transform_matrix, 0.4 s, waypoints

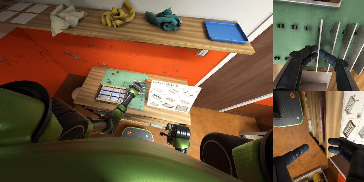R 186 -223 971, 38 0 -93, 93 -1 38, 45, tips 0 -32 130, 12 31 130, -12 30 130. L 535 78 867, 0 0 -100, 100 -1 0, 0, tips 0 9 146, 12 -8 147, -12 -8 147. Base. Camera 94 11 1754, 45 8 -89, 18 -98 0
right matrix: 0.007 0.925 0.379 0.186 1.000 -0.006 -0.003 -0.223 -0.001 0.379 -0.925 0.971; gripper: 0.045; thumb: 0.000 -0.032 0.130; index: 0.012 0.031 0.130; middle: -0.012 0.030 0.130
left matrix: 0.006 1.000 0.002 0.535 1.000 -0.006 0.001 0.078 0.001 0.002 -1.000 0.867; gripper: 0.000; thumb: 0.000 0.009 0.146; index: 0.012 -0.008 0.147; middle: -0.012 -0.008 0.147
base: 0.000 0.000 0.000

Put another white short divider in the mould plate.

right matrix: 0.007 0.925 0.379 0.186 1.000 -0.006 -0.004 -0.223 -0.001 0.379 -0.925 0.971; thumb: 0.000 -0.032 0.129; index: 0.012 0.030 0.130
left matrix: 0.006 1.000 0.002 0.535 1.000 -0.006 0.001 0.078 0.001 0.002 -1.000 0.876; thumb: 0.000 -0.002 0.140; index: 0.012 0.000 0.143; middle: -0.012 -0.001 0.143
